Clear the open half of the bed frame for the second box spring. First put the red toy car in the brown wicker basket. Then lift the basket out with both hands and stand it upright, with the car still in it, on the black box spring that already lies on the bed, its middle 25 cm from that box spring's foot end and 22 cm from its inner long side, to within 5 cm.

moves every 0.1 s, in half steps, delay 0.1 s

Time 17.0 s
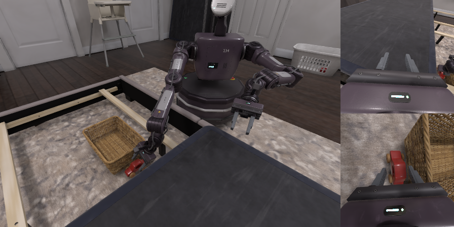C536 R458687399448585499440464572062e508598467 L569602372457544421412500548045e665587464

R492532509500504500500e488514508
R495526506e490512507
R497520503e492510507
R497514503e492508507
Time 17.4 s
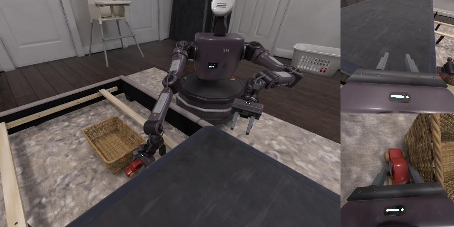C536 R456693400448585500441464573062e506601469 L569602372457544421412500548045e665588464

R498506501e494502502
hold
hold
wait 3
R499500498500502500500
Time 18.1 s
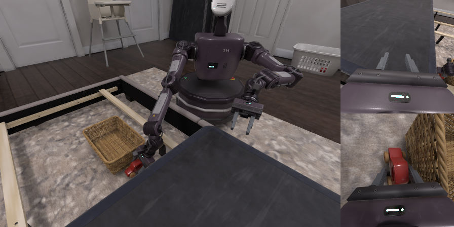C536 R456694400448585500441464573062e505602470 L569602371457544421412500548045e665588464

hold
hold
R501502502500500500460
R501502502500500500460
